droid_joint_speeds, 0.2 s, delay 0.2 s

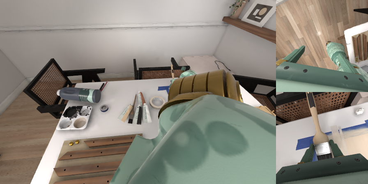R joints -27 29 60 88 58 -67 25, 161 -751 798, 31 -48 -82, -84 -55 0, 50. L joints 7 135 0 104 163 -94 38, 385 432 1182, 0 0 -100, 0 -100 0, 110. Torso joints 326. Base. Head -62 45. Camera 109 -71 1364, 33 -62 -71, -88 -47 0

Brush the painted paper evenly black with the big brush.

[0.03, 0.03, -0.02, -0.05, 0.00, 0.01, -0.01, 0.63, -0.01, 0.00, 0.01, 0.00, 0.00, 0.00, 0.00, 0.00, 0.000, 0.000, 0.000, 0.00, 0.00, 0.00]
